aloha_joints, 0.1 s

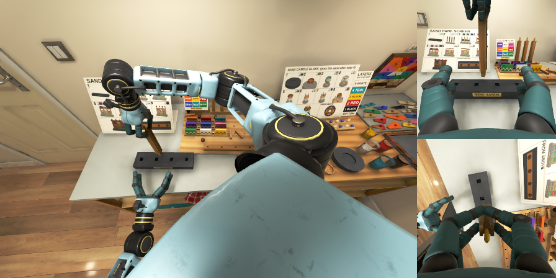R joints 70 37 -65 100 -108 98 -65, 505 -133 241, 12 6 -99, 52 -85 1, 0, tips 19 -8 127, 19 3 125, -19 18 130, -19 -18 130. L joints 7 31 -66 96 49 27 62, 399 -53 109, 65 -75 9, -76 -65 0, 112, tips 19 66 131, 19 -66 131, -19 -66 131, -19 66 131. Torso joints 771. Base. Head -49 55. Camera 101 -54 660, 37 -43 -82, -75 -66 0
[0.129, 0.539, -1.158, 1.674, 0.853, 0.472, 1.090, 1.00, 0.019, 0.066, 0.131, 0.019, -0.066, 0.131, -0.019, -0.066, 0.131, -0.019, 0.066, 0.131, 1.217, 0.647, -1.129, 1.741, -1.885, 1.712, -1.134, 0.00, 0.019, -0.008, 0.127, 0.019, 0.003, 0.125, -0.019, 0.018, 0.130, -0.019, -0.018, 0.130, 0.771, 0.000, 0.000, 0.000, -0.847, 0.966]

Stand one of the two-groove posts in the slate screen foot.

[0.130, 0.539, -1.159, 1.674, 0.853, 0.472, 1.091, 1.00, 0.019, 0.066, 0.131, 0.019, -0.066, 0.131, -0.019, -0.066, 0.131, -0.019, 0.066, 0.131, 1.213, 0.577, -1.164, 1.682, -1.904, 1.666, -1.254, 0.00, 0.019, -0.001, 0.124, 0.019, -0.007, 0.119, -0.019, -0.009, 0.117, -0.019, 0.009, 0.117, 0.771, 0.000, 0.000, 0.000, -0.847, 0.966]
